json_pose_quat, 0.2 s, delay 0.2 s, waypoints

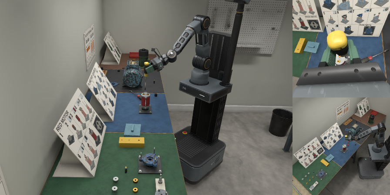R 558 -95 292, 79 -42 -44, -47 -89 1, 33. Base. Camera 1606 998 840, -62 -64 -45, -73 68 4
{"arm": {"position": [0.558, -0.095, 0.292], "rotation": [0.129, 0.825, -0.202, 0.511], "gripper": 0.033}, "base": [0.000, 0.000, 0.000]}

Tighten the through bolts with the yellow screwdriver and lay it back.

{"arm": {"position": [0.554, -0.092, 0.285], "gripper": 0.000}}
